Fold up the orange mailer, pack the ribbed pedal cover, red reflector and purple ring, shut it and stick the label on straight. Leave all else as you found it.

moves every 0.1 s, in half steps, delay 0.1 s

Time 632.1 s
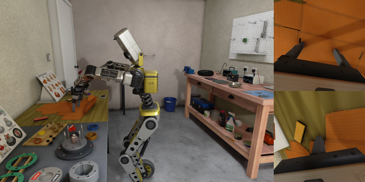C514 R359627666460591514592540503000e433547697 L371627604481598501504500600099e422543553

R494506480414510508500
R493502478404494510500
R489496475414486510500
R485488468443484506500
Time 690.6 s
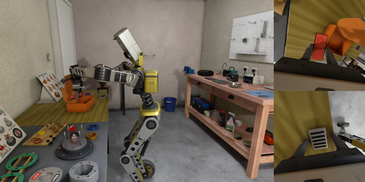C514 R412627696500600500599500511080e470552733 L389588565485593535474462589041e451537498

R500500500500500500460
R500500500500500500460
R500500500500500500463
hold
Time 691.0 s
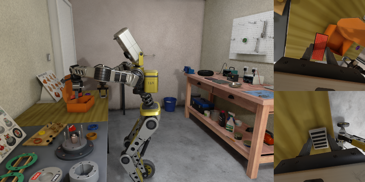C514 R412627696500600500599500511051e471552733 L389588565485593535474463589041e451537498

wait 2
R500448500
R499394496500498498500
R492372480500488500500
R484388462500476500500
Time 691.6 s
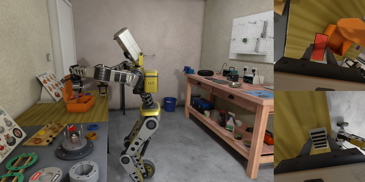C514 R412617695500600500599500511051e472549734 L389588565485593535474463589041e451537498

R469426434500458498500
R460462411500444498500e424466453
R458486401500438500500
R459494399500436502500
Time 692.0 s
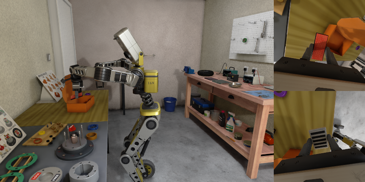C514 R406600682501600500592499539051e462542727 L389588565485593535474463589041e451537498

R459498399500436502500
R456496400500436500500
R456496400500438500500
R456496400498438502500e442496420
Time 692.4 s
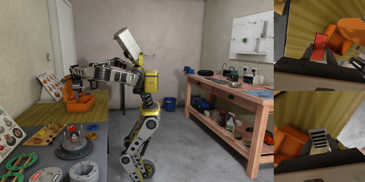C514 R396599658501600501559499580051e443540709 L389588565485593535474463589041e451537498

R458498401498436502500e447498415
R457502405500438500500e452502410
R451526417500446500500
R449548435500458502500
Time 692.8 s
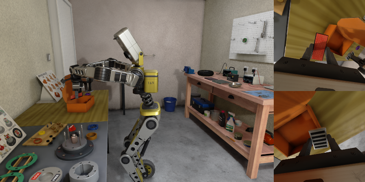C514 R388599640501600500523499597051e434540695 L389588565485593535474463589041e451537498

R467544466500478502500
R488522491
R497506503500500502500
hold
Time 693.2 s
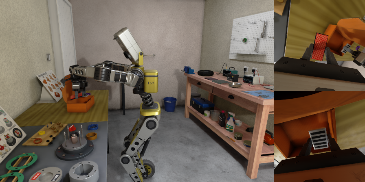C514 R381606630500600500503500600051e430545684 L389588565485593535474463589041e451537498

hold
hold
R497534503
R493568505498502500500
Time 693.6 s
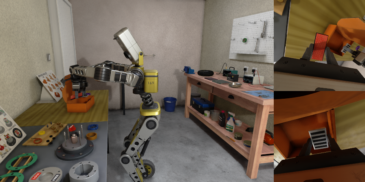C514 R381609631500600500503500600051e429546684 L389588565485593535474462589041e451537498

R493584503
R496578501500502500500
R500556500
R500528500
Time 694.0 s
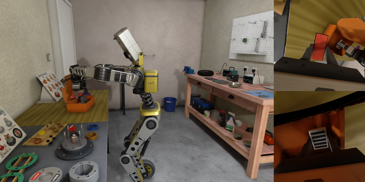C514 R380624632501600500505500600051e429554683 L389588565485593535474463589041e451537498

R500510498
R500504500500500500510
R500500500500500500509
hold
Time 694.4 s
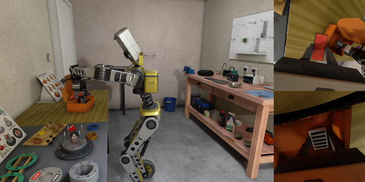C514 R380627631500600500505500600061e429556682 L389588565485593535474462589041e451537498

hold
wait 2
R504452501 L493510539486508507500
R508402502 L487522577474518517500
R509380506 L487526597467522521500
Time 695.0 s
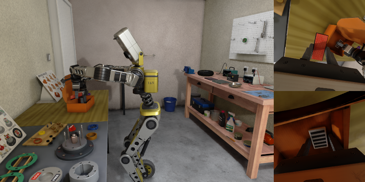C514 R380623631501600500505500600060e429554683 L389588567484593532477465591041e449536500

R506390518500502502500 L485526595467520521500e438464595
R497420551501506504500 L483526595469520520500e442466606
R487454589502510509528 L482530590471520520500
R482482611504512511500 L476548573476516515500
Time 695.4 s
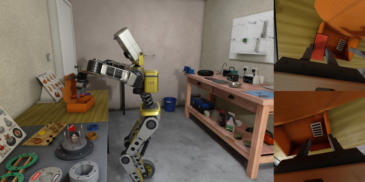C514 R381600636498600500507500600060e432543689 L385594588473596512495487599041e435529520

R479496616503512513500 L468560550483510511500
R477502616503512513500e535498563 L478546524
R476504618504514511500 L492524507498502502500
R478502618504514511500
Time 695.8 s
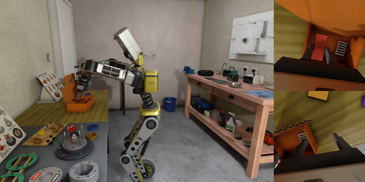C514 R377598661489599502516499599088e439541704 L380605600466594502504500600041e428532536

R478502618503512513500
R478502618503512513500
R479502616503514513500
R479502616503514513500
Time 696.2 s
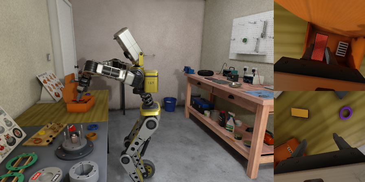C514 R372599686481598506525499597088e447543715 L380606599466594501505500600041e428532536

R476504618505514513500
R477510616505512513500e522510521
R480522608504512511500e519514516
R488556575502508509500e506522510
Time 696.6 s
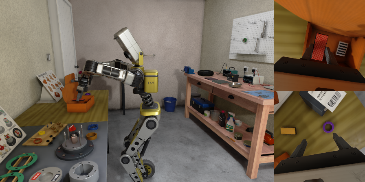C514 R367600711472596511535499594088e452546721 L380606599466594501505500600041e428532536

R493586539501504504500
R497568514
R500530502
R498506498
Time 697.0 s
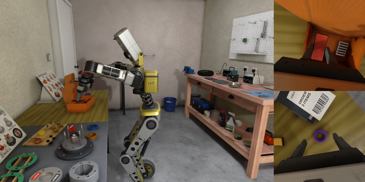C514 R365614722470594513538500592088e453551722 L380606599466594501505500600041e428533536

R500502498
hold
hold
R498538502502502502500 L503534503
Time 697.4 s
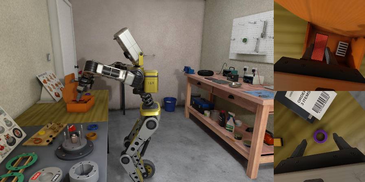C514 R365615722469594513538500592088e453552722 L380606599466594501505500600041e428532536

R497572503 L505570503500500502500
R497568503 L505588503e487534513
R500532502 L502580500
R502510500 L500554500502500500500
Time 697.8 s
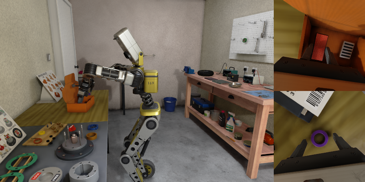C514 R364625722469594514539500592088e452556721 L381618600466594501505501600041e426538538

L500530500
L500510500
hold
hold
